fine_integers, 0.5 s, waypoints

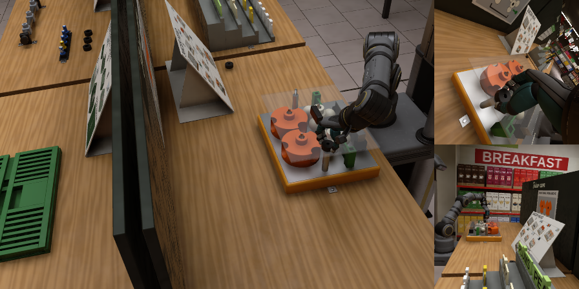R 368 309 141, 0 0 -100, 35 -94 0, 26, tips 12 21 105, 17 61 105, 2 59 106. Base. Camera 756 1114 949, -9 -74 -67, -98 19 -8
36823,30879,14050,30884,5637,37,2642,1246,2102,10463,1701,6148,10544,207,5860,10562,0,0,0

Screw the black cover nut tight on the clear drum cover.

36872,30851,14091,25110,18869,-4,4018,1255,1309,10461,1703,6535,10547,298,6562,10570,19,-65,1
